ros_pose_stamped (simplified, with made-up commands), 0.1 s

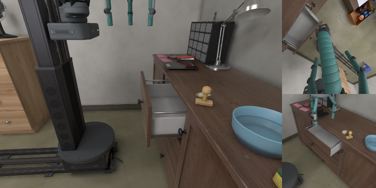R 369 -379 1080, 0 0 -100, 0 -100 0, 128. Base. Camera 373 -919 1090, 6 89 -44, 100 -6 1
pose: {position: {x: 0.3694, y: -0.3787, z: 1.0800}, orientation: {x: -1.000, y: 0.000, z: 0.000, w: 0.000}}
gripper: {position: 0.1280}
base: {forward: 0.0000, left: 0.0000, turn_left: 0.000}

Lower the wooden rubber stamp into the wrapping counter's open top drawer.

pose: {position: {x: 0.3896, y: -0.3808, z: 1.0660}, orientation: {x: -0.999, y: 0.004, z: -0.030, w: -0.019}}
gripper: {position: 0.0880}
base: {forward: -0.0001, left: 0.0000, turn_left: 0.000}
